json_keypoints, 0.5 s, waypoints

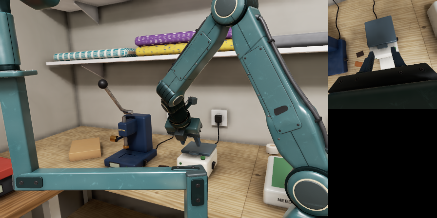R 422 142 1006, 54 -34 -77, -53 -85 0, 48. Camera -358 304 1288, 98 -9 -20, -10 -99 -4
{"arm": {"points": [356.7, 183.2, 1097.7, 440.0, 170.4, 1005.8, 404.0, 113.3, 1005.9]}}

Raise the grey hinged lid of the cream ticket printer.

{"arm": {"points": [388.3, 165.4, 1047.6, 471.7, 152.6, 955.8, 435.6, 95.6, 955.7]}}
